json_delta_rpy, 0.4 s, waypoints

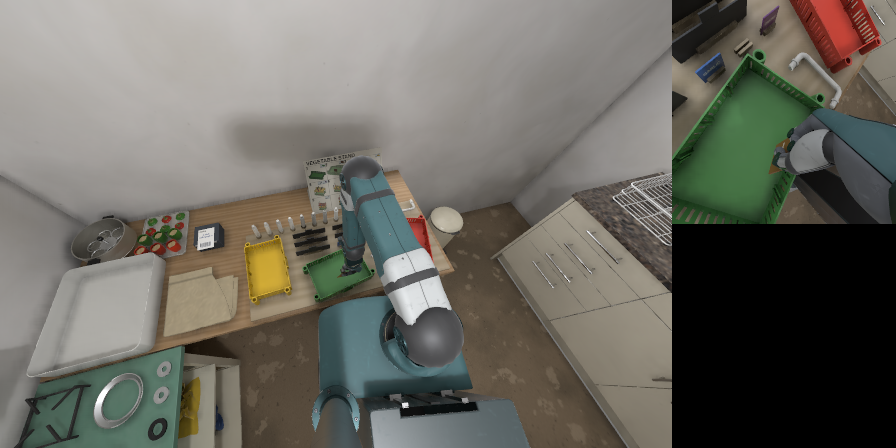R 372 114 92, -12 59 -80, 9 -80 -60, 0, tips 21 53 117, 21 42 64, 5 41 112. Base. Head -4 58. Camera 9 169 1080, 53 -3 -84, -6 -100 0

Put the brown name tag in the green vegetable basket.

{"arm": {"position": {"x": 3.1, "y": 1.9, "z": -29.6}, "rotation": {"roll": 0.2, "pitch": -0.1, "yaw": -0.1}, "thumb": {"thumb_x": -6.4, "thumb_y": 2.5, "thumb_z": -1.4}, "index": {"index_x": 0.0, "index_y": -0.9, "index_z": 0.3}, "middle": {"middle_x": 0.1, "middle_y": 0.2, "middle_z": 0.7}}, "base": {"forward": 0.1, "left": 0.0, "turn_left": 0.0}}
